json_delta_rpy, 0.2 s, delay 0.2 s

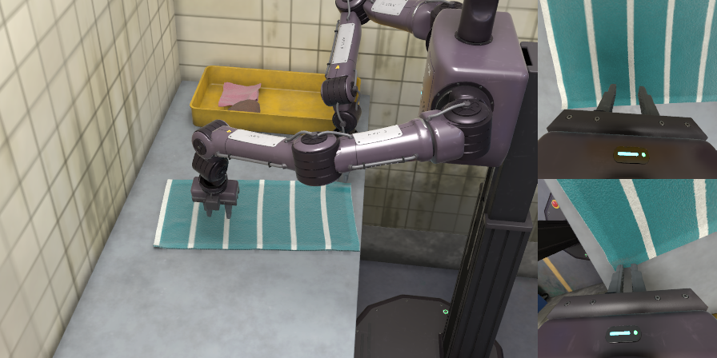R 313 -139 31, 0 0 -100, 97 -25 0, 13. L 616 114 82, 0 -26 -97, -100 0 0, 40. Base. Camera 309 1381 1266, 11 -76 -64, -99 -14 0

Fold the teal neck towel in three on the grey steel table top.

{"right": {"position": {"x": 42.6, "y": 8.8, "z": 9.6}, "rotation": {"roll": 1.9, "pitch": -0.2, "yaw": 3.1}, "grip": 0.20}, "left": {"position": {"x": -1.9, "y": 3.1, "z": -0.6}, "rotation": {"roll": 0.0, "pitch": 0.0, "yaw": 1.4}}}
